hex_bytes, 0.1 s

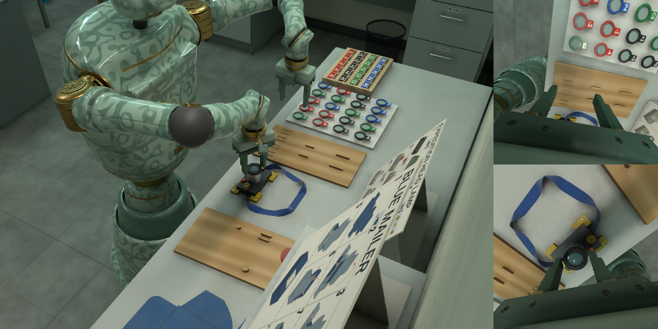R 5 976 1047, 0 100 -1, -87 0 -49, 50. L 131 897 1263, 0 100 0, 86 0 -50, 68. Base. Camera 1049, -1 68 73, 100 2 0

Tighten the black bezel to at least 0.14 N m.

8047FE7FC8028026168C1800800800800800800623800800800
